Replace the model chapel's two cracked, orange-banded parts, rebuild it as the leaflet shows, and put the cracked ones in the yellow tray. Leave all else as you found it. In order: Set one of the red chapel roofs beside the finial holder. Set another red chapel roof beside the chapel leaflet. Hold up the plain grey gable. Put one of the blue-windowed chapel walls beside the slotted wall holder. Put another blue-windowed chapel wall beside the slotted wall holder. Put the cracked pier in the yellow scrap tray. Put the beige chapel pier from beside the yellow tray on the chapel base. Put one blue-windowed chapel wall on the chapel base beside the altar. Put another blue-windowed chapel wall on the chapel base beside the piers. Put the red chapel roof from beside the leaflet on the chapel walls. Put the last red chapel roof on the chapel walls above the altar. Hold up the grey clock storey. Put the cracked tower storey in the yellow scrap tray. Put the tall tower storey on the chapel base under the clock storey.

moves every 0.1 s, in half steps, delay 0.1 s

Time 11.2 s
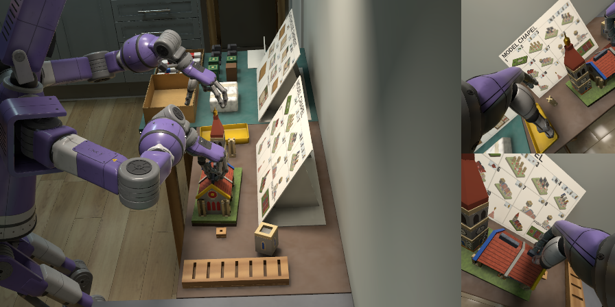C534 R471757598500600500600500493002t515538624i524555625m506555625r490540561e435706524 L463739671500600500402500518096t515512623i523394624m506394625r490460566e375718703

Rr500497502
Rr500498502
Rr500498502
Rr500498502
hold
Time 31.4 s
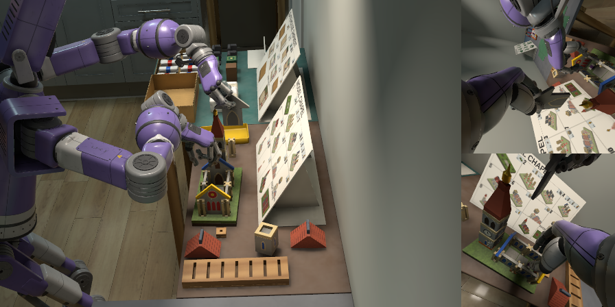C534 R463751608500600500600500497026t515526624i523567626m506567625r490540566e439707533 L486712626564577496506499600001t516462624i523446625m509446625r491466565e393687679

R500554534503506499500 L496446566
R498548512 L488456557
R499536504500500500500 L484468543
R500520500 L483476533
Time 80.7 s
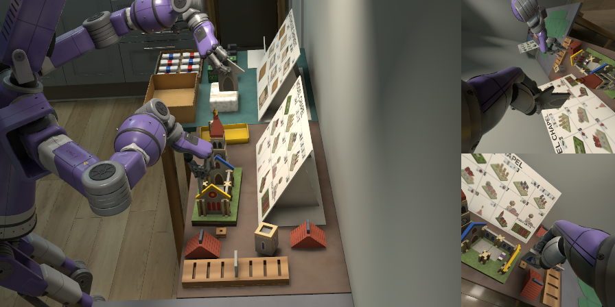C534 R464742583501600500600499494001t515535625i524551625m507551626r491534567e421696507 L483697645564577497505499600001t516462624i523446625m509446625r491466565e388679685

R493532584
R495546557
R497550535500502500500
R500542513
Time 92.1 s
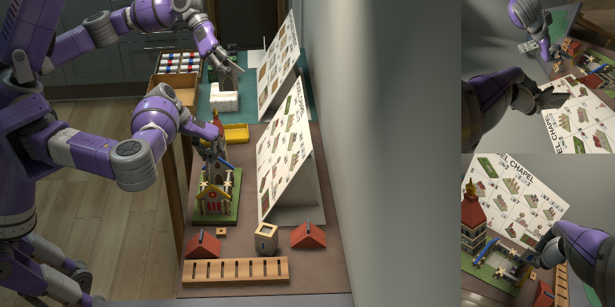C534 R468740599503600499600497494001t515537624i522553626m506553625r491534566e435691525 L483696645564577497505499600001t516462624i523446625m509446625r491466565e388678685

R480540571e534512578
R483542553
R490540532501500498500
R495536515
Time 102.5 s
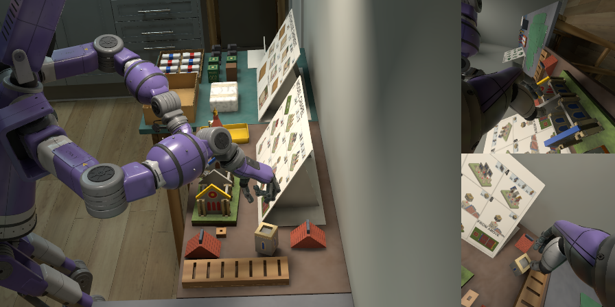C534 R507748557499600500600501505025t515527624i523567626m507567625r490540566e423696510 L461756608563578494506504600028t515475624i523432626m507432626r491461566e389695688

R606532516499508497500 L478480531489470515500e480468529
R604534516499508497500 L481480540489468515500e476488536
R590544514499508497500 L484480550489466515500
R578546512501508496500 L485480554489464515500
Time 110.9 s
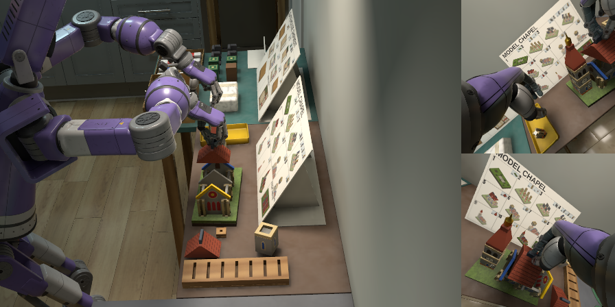C534 R472740615500600499599500489002t515535624i524552625m506553624r490534566e443686543 L463739672500600500402500518029t515475624i523432626m506431625r491460566e372686708

R500500500503500499500
R503506497507502498500
R502512494511502497500
R502516492514502496500
R500518492513502498500
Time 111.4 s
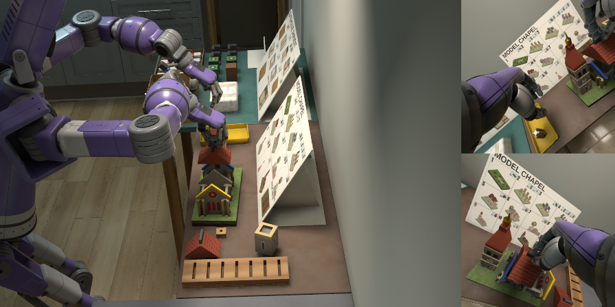C534 R472741615501600503599499489002t515535624i524552625m506553624r490534566e442687541 L463739672500600500402500518029t515475624i523432626m506431625r491460566e372686708

R499514496509502499500
R501510498
R499506497500500500500
R499504496496500501500
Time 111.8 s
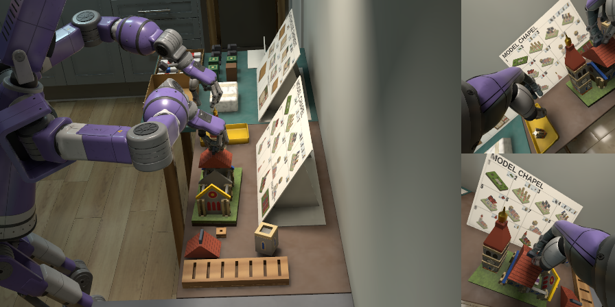C534 R472745614503599510599499487002t515535624i524552625m506553624r490534566e441690537 L463739672500600500402500518029t515475624i523432626m506431625r491460566e372686708

R500502500491500501500
R500504506487500500500
R500506508487500500500
R500506508489500501500
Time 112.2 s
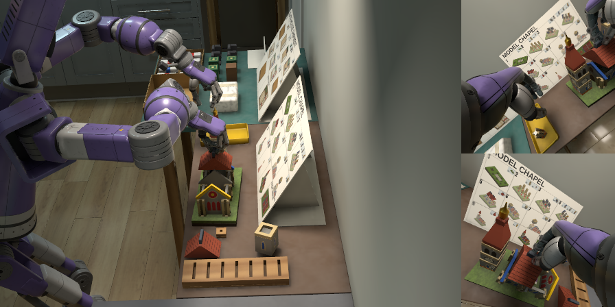C534 R472745614502600505599498487002t515535624i524552625m506553624r490534566e442689540 L463739672500600500402500518029t515475624i523432626m506431625r491460566e372686708

hold
hold
hold
R500508500498500499500
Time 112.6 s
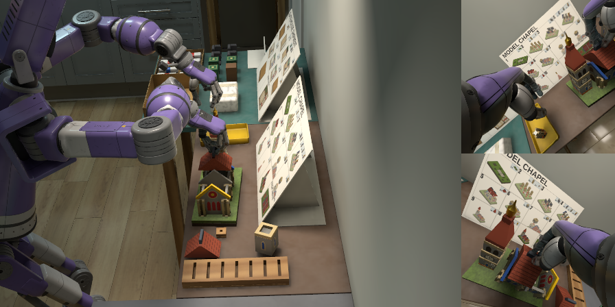C534 R472746615502600500599498488002t515535624i524552625m506553624r490534566e443689543 L463739672500600500402500518029t515475624i523432626m506431625r491460566e372686708

R502518501e501498503
R500526500
R500530500
R500534500
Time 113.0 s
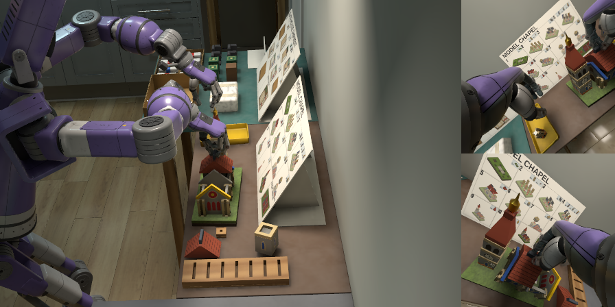C534 R472749615502600499599498488002t515535624i524552625m506553624r490534566e443689544 L463739672500600500402500518029t515475624i523432626m506431625r491460566e372686708

R500532500
R500524500
R500516500498500499500
R500508500
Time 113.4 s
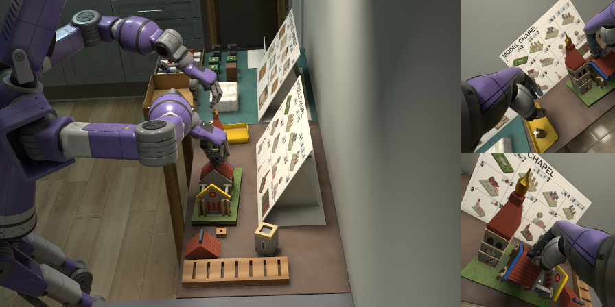C534 R472756615502600499599498488002t515535624i524552625m506553624r490534566e444693545 L463739672500600500402500518029t515475624i523432626m506431625r491460566e372686708

R500504500
R500502500
hold
hold
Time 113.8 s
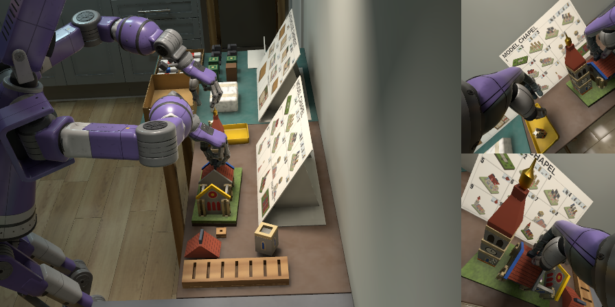C534 R472757615502600498599497488002t515535624i524552625m506553624r490534566e444693545 L463739672500600500402500518029t515475624i523432626m506431625r491460566e372686708

R500502500t502513495i498493497m499494497r500499501
Rt500499500i500499500m500499500r500500501
Ri500501500m500501500r500500499
R498500499t500499500i500502500m500502500r500501499
R498496499t500499500i500503500m500502500
R500490500t500498500i500503500m500503500
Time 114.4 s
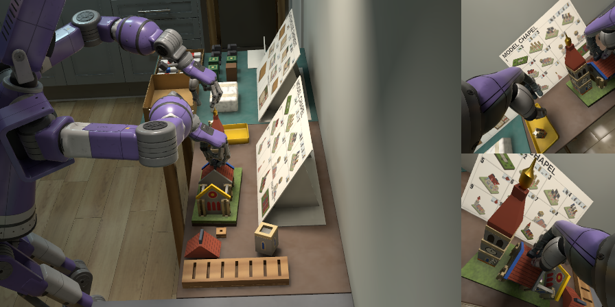C534 R472757615502600498599497488007t515533624i524554626m506555625r490534565e444693545 L463739672500600500402500518029t515475624i523432626m506431625r491460566e372686708

R499482502t500492500i500512500m500510500r500502500
R499474502i500513500m500511500r500504501
R499464502t500496500i499509499r500504501
R499458497r500503501
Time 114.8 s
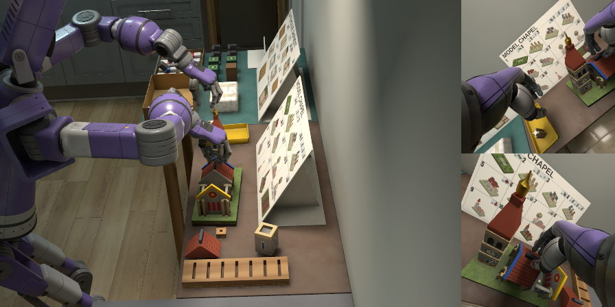C534 R472754615503600498599497487022t515527624i524564626m506563625r490536566e444692545 L463739672500600500402500518029t515475624i523432626m506431625r491460566e372686708

R497454489i500501500r500502500
R495456475502498501500
R493468454
R489480434
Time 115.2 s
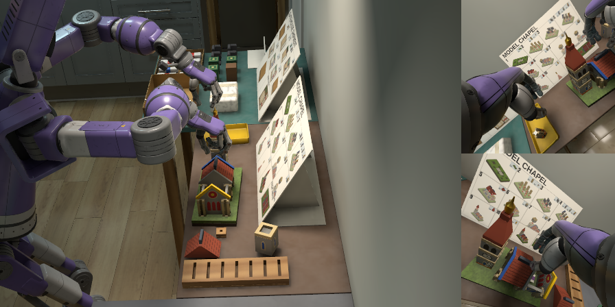C534 R472745613502600499599497488026t515526624i524567625m506567625r490540566e443688541 L463739672500600500402500518029t515475624i523432626m506431625r491460566e372686708

R487492416499498502500
R484502405
R485512401499498502500
R484520398
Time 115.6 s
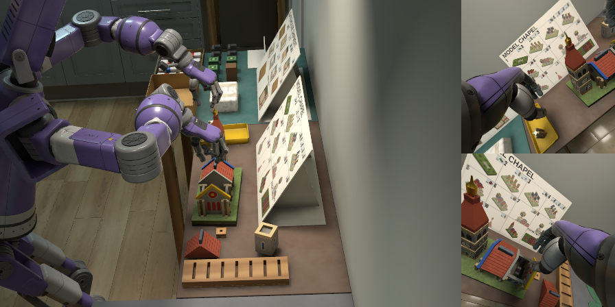C534 R468743594502600499599498489026t515526624i524568625m506567625r490540566e432691519 L463739672500600500402500518029t515475624i523432626m506431625r491460566e372686708

R484528397499498502500
R484532398
R485538401502498501500
R486542410502498501500
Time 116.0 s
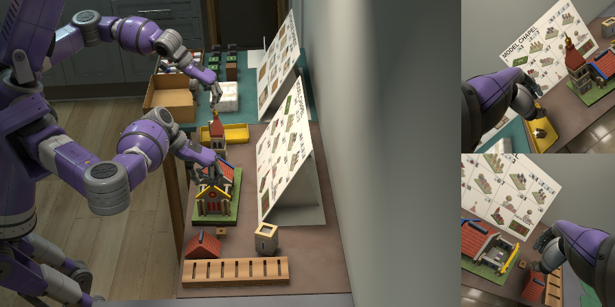C534 R465749573501600499600499491026t515526624i524568625m506567625r490540566e413698501 L463739672500600500402500518029t515475624i523432626m506431625r491460566e372686708

R487550421e416522455
R491552436499498502500e434520469
R494554460
R498552479
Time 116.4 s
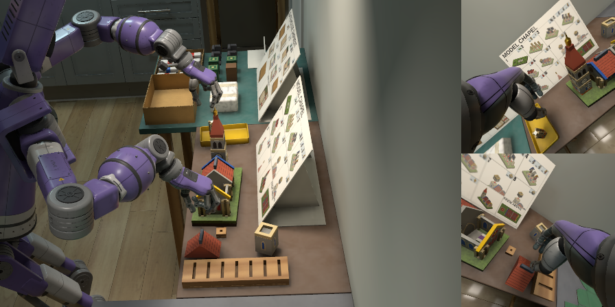C534 R463759558500600500600500492026t515526624i524568625m506567625r490540566e400702494 L463739672500600500402500518029t515475624i523432626m506431625r491460566e372686708

R500542494
R500530500
R500516500
hold
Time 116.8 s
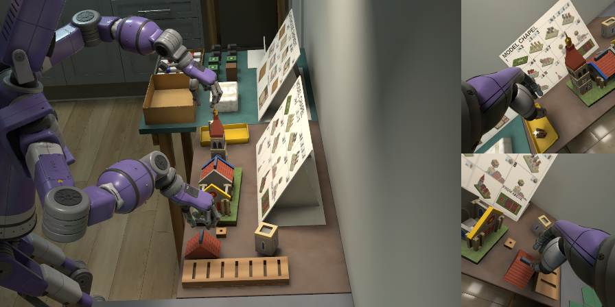C534 R463767556500600500600500493026t515526624i524568625m506567625r490540566e400701494 L463739672500600500402500518029t515475624i523432626m506431625r491460566e372686708

hold
hold
R500512500t500504500i500495500m500496500
R498524499
R500532500t500504500i500495500m500496500
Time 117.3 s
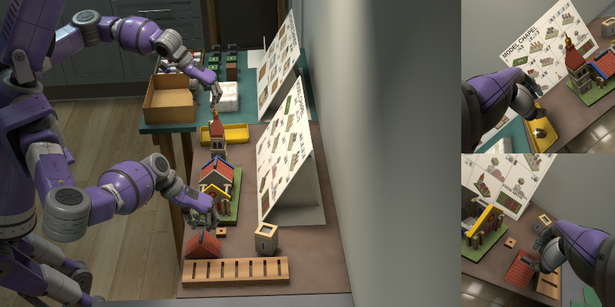C534 R463769556500600500600500492022t515528624i524565625m506565625r490540566e401701495 L463739672500600500402500518029t515475624i523432626m506431625r491460566e372686708

R500532500t500504500i499495500m500496500
R500528500i500495500m500496500
R500520500t500503500i500495500m500496500
R500512500t500504500i500495500m500496500
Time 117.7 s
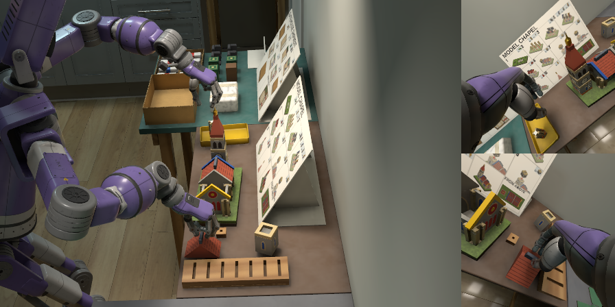C534 R463775556500600500600500492012t515532624i524559626m506560625r490540566e403701496 L463739672500600500402500518029t515475624i523432626m506431625r491460566e372686708

R500506500t500499500i500494500m500496500
Ri500494500m500495500
Ri500495500m500495500
Ri499499499m500495500
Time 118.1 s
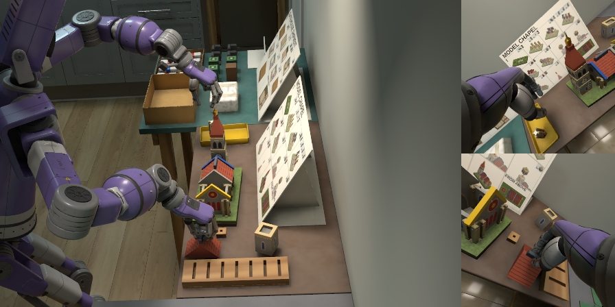C534 R463776556500600500600500492008t515532624i524554626m506555625r490540566e404701496 L463739672500600500402500518029t515475624i523432626m506431625r491460566e372686708

Rt501506499i498496498m500499499
Rt502517495i497491496m500495496r500501498
Rt503527490i497489495m499491494r500500497
Rt504529488i497489494m499489493r500495499
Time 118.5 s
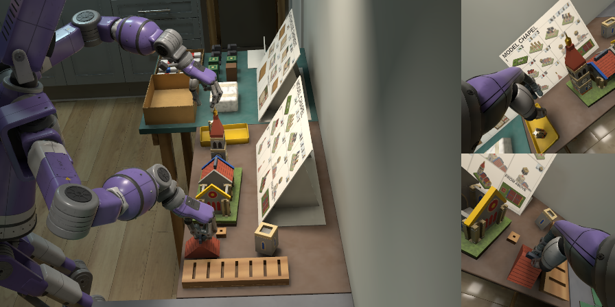C534 R463776556500600500600500492003t514532624i523549625m506552624r490540565e404701496 L463739672500600500402500518029t515475624i523432626m506431625r491460566e372686708

Rm499490494r500496499
Rt506528489r500497500
Rr500497502
Rt506526489i499487493
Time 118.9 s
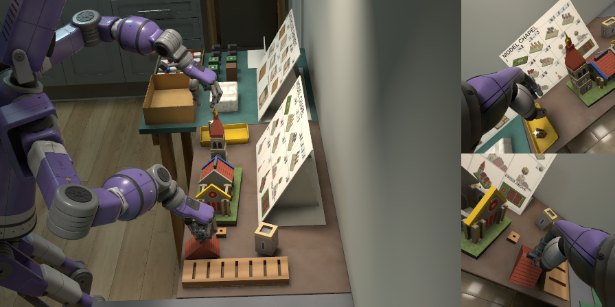C534 R463776556500600500600500492002t513534624i521551626m506552624r490536564e404701496 L463739672500600500402500518029t515475624i523432626m506431625r491460566e372686708

Rr500498502
hold
hold
hold
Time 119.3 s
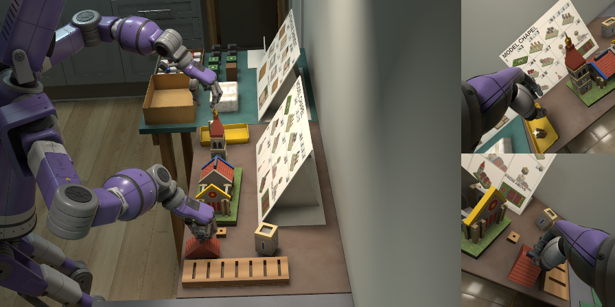C534 R463776556500600500600500492002t515535624i524551625m507552624r490533566e404701496 L463739672500600500402500518029t515475624i523432626m506431625r491460566e372686708

hold
R499486502
R499470502
R502452507
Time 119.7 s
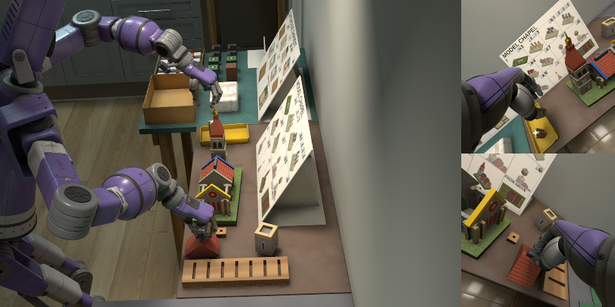C534 R463775556500600500600500492002t515535624i524551625m507553624r490533567e403701496 L463739672500600500402500518029t515475624i523432626m506431625r491460566e372686708

R504438514500502500500
R504422526
R508414536500502500500
R510404547500504500500
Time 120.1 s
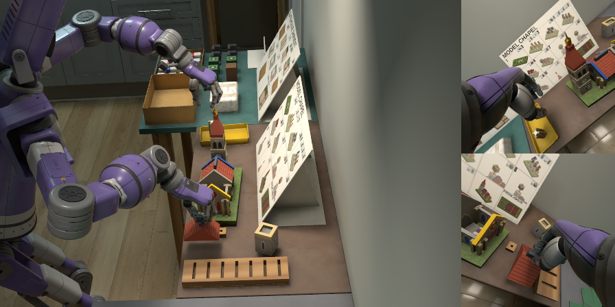C534 R463761560500600500600500491002t515535624i524551625m507553624r490533567e403700495 L463739672500600500402500518029t515475624i523432626m506431625r491460566e372686708

R512402554
R513400565500502500500
R515408574500502500500
R516422583498504499500e581454569 Le500498500
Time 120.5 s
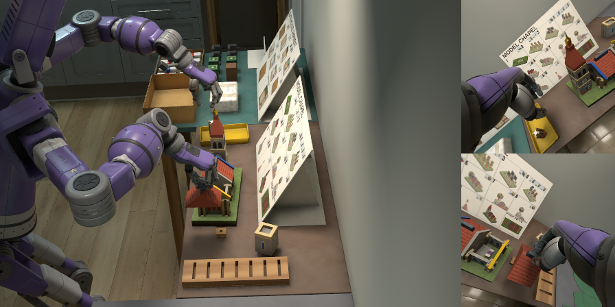C534 R466739574500600500599500489002t515535624i524551625m507553624r490533567e417696504 L463739672500600500402500518029t515475624i523432626m506431625r491460566e372686708

R517438591498504499500
R519468588
R516500583499502502500
R512524562500504500500
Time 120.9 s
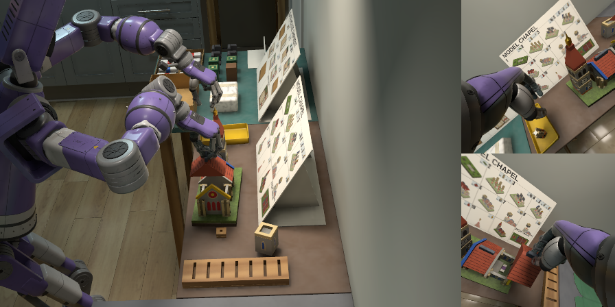C534 R470732592500600499599500487002t515535624i524551625m507553624r490533567e432687521 L463739672500600500402500518029t515475624i523432626m506431625r491460566e372686708

R508538540
R505540518
R501532504
R500518500
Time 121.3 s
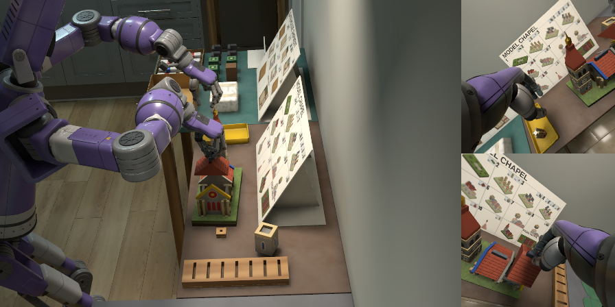C534 R471739597500600499599499485002t515535624i524551625m507553624r490533567e436689526 L463739672500600500402500518029t515475624i523432626m506431625r491460566e372686708

hold
hold
hold
R499504497504500499500
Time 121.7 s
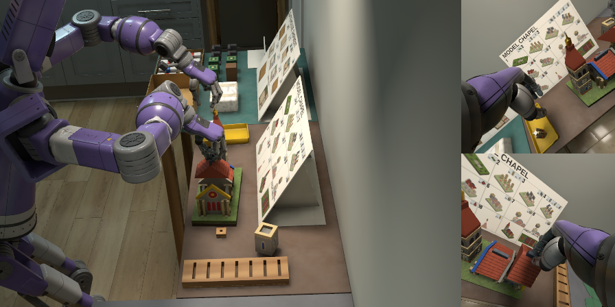C534 R471740597501600499599499485002t515535624i524551625m507553624r490533567e436689526 L463739672500600500402500518029t515475624i523432626m506431625r491460566e372686708

R499512497507502498500
R497516495509502499500
R497514495511500499500
R499512496
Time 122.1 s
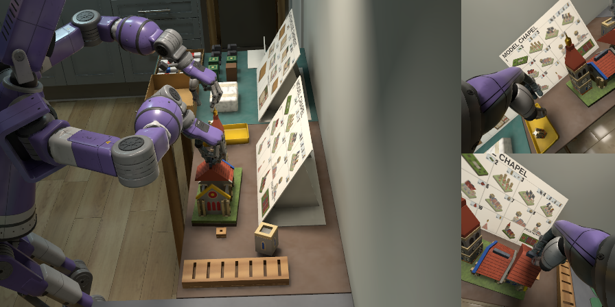C534 R471743597502600505599499485002t515535624i524551625m507553624r490533567e434691523 L463739672500600500402500518029t515475624i523432626m506431625r491460566e372686708

R501510496
R501506496
R499504496498500499500
R498502499492500500500e508490515
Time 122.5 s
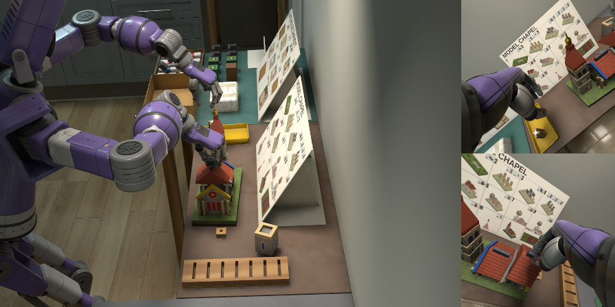C534 R471745596502600506599499485002t515535624i524551625m507553624r490533567e433692522 L463739672500600500402500518029t515475624i523432626m506431625r491460566e372686708

R500504506485500500500
R501504511487500500500
R501506509489500501500
hold
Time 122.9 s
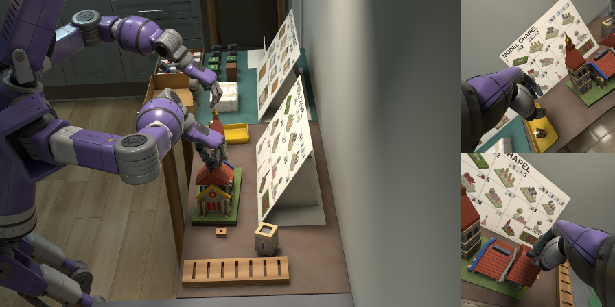C534 R471746597502600497599498485002t515535624i524551625m507553624r490533567e436690527 L463739672500600500402500518029t515475624i523432626m506431625r491460566e372686708

R499500502
hold
hold
R500506500
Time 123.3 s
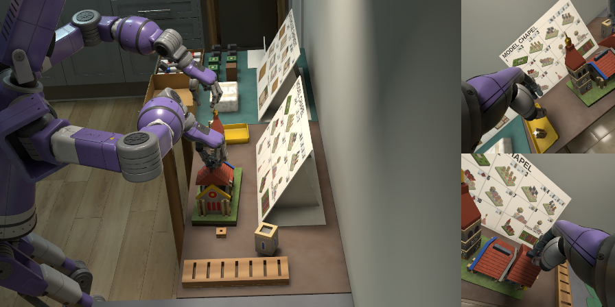C534 R471746597502600496599498485002t515535624i524551625m507553624r490533567e437690528 L463739672500600500402500518029t515475624i523432626m506431625r491460566e372686708

R500516500
R500526500
R500532500
R500534500
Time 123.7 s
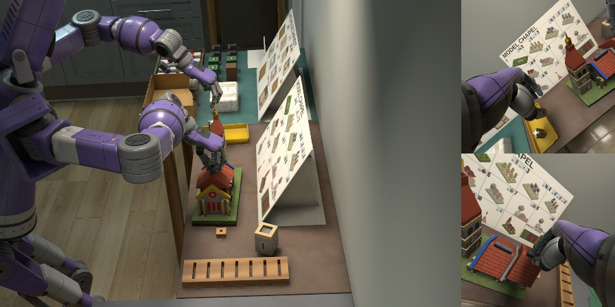C534 R471751597502600496599498485002t515535624i524551625m507553624r490533567e437692528 L463739672500600500402500518029t515475624i523432626m506431625r491460566e372686708

R499532502498502499500
R499522502
R500516500500500500500
R500510500
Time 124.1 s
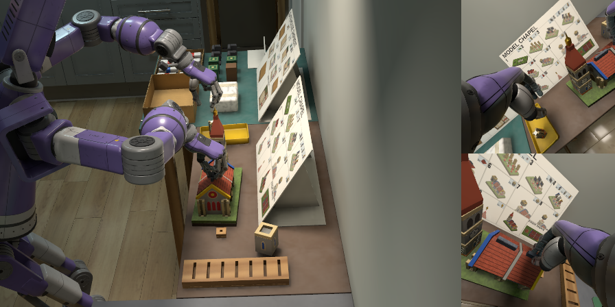C534 R471756597502600495599498484002t515535624i524551625m507553624r490533567e438694529 L463739672500600500402500518029t515475624i523432626m506431625r491460566e372686708

hold
hold
R500500500
hold
hold
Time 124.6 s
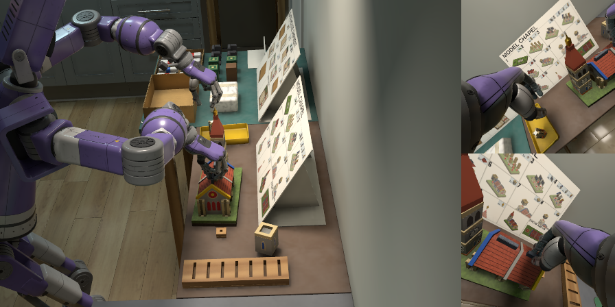C534 R471757597502600496599498485002t515535624i524551625m507553624r490533567e438694529 L463739672500600500402500518029t515475624i523432626m506431625r491460566e372686708

hold
R498500499t503519492i497490495m499492495
R498502499t501507498i499496499m500497499
R500500500t500499500i500501500m500501500
Rt500499500i500501500m500501500
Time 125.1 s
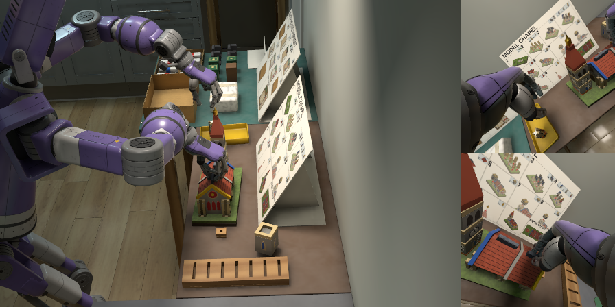C534 R471757597502600496599497484004t515534624i525552626m507553624r490533567e438694529 L463739672500600500402500518029t515475624i523432626m506431625r491460566e372686708

R500496500t500499500i500502500m500502500
R499490502t500498500i500502500m500502500
R499482502t500495500i500507500m500507500r500501500
R499474502t500491500i500513500m500511500r500504500
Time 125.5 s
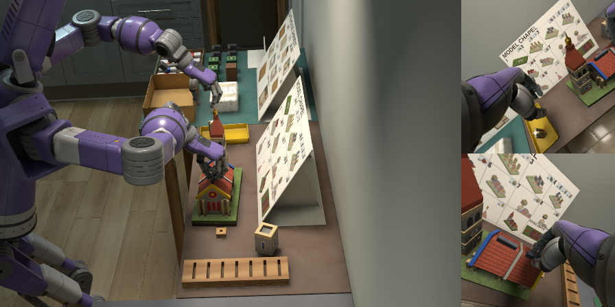C534 R471756597502600496599498485011t515530624i525555625m507557624r490533566e438694529 L463739672500600500402500518029t515475624i523432626m506431625r491460566e372686708

R500464500t500494501m500510501r500504500
R498456499t500499501i499508500r500504500
R485450493r500503500
R469448484
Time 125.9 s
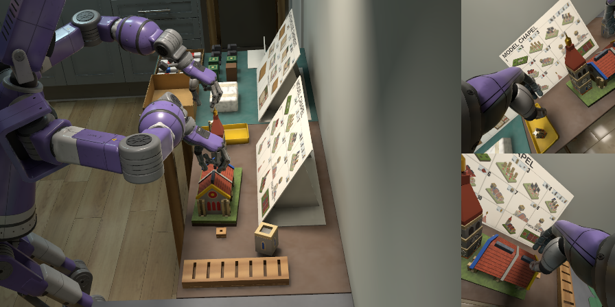C534 R470747597502600496599497484026t515526625i524567625m507567625r490539566e437691528 L463739672500600500402500518029t515475624i523432626m506431625r491460566e372686708

R453456475e482484471
R447464469e478484470
R454478473r500501500
R465486478
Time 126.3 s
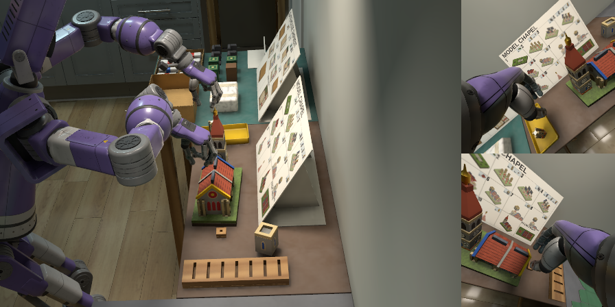C534 R461740592502600496599497485026t515526625i524567625m507567625r490540566e434689523 L463739672500600500402500518029t515475624i523432626m506431625r491460566e372686708

R482496490
R493498496
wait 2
B501500501
B506501511
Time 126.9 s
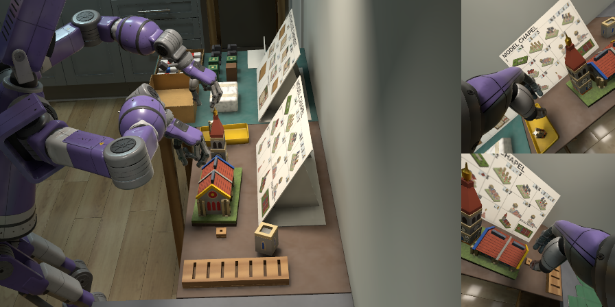C534 R457739590502600496599498484026t515526625i524567625m507567625r490540566e432688520 L463739672500600500402500518029t515475624i523432626m506431625r491460566e372686708

R502500501 B514502529
B523504546
B527505553
B526505549
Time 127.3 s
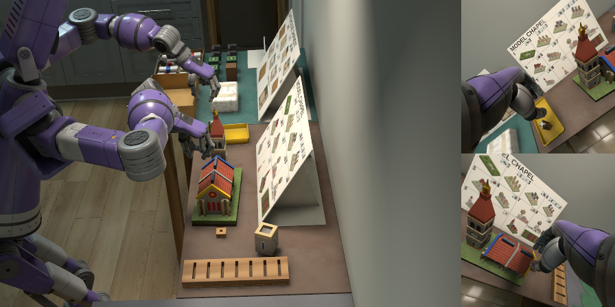C534 R463739606502600496600498494026t515526625i524567625m507567625r490540566e446688537 L461739687500600500400500509029t515475624i523432626m506431625r491460566e366686717

B518504536
R495498496500500500500 B508502517
hold
R497498495
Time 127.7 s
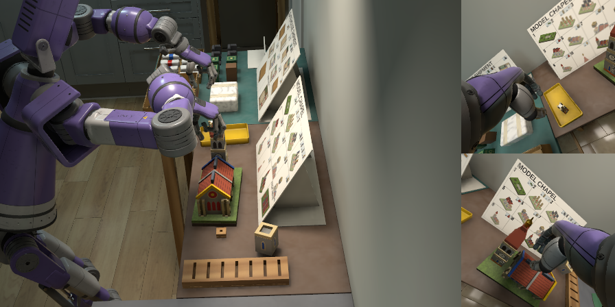C534 R467739622502600495600498502026t515526625i524567625m507567625r490540566e454688549 L458739704500600500400500500029t515475624i523432626m506431625r491460566e361686723

hold
hold
hold
hold
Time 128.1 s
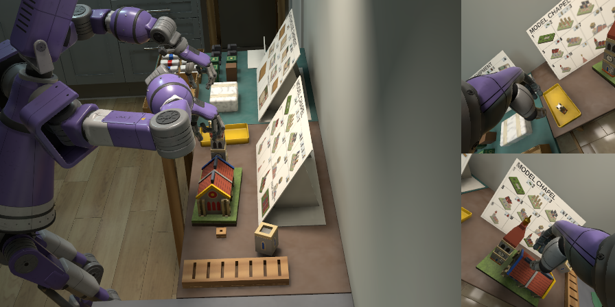C534 R467739621502600496600498502026t515526625i524567625m507567625r490540566e454688548 L458739702500600500400500501029t515475624i523432626m506431625r491460566e362686722

hold
hold
hold
R506502495502496501500 L501500498496500501500t500503500i500497500m500497500
